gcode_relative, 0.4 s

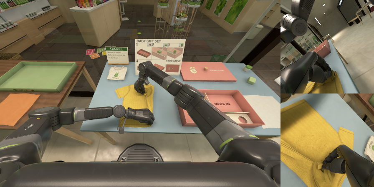R 527 -24 27, -1 -42 -91, -10 90 -42, 0, tips 17 41 126, 21 53 126, 7 52 127, -13 47 122, -28 49 109. L 286 -67 25, -1 -49 -87, 4 87 -49, 0, tips 14 -39 124, 19 -52 125, 3 -49 127, -13 -47 122, -28 -49 109. Base. Head 0 52. Camera 75 0 615, 60 0 -80, 0 -100 0

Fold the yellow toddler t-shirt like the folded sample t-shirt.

T2 G91 G1 X-0.3 Y1.4 Z4.4 A-3.0 B0.0 C0.0 S0.0
